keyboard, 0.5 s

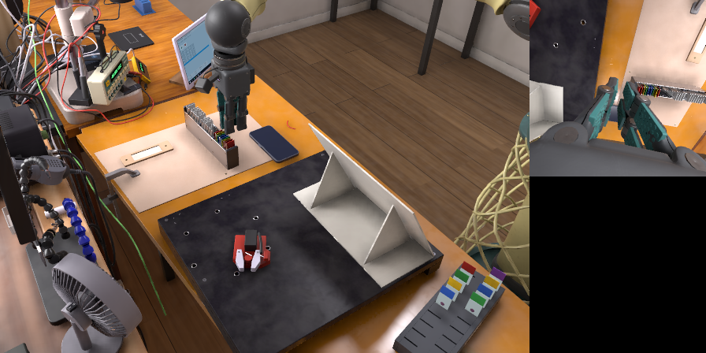R -74 640 895, -1 100 1, -46 -1 89, 12. Base. Camera 824, 0 67 74, 100 1 0

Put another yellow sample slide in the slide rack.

> d44 r12 s101 e11
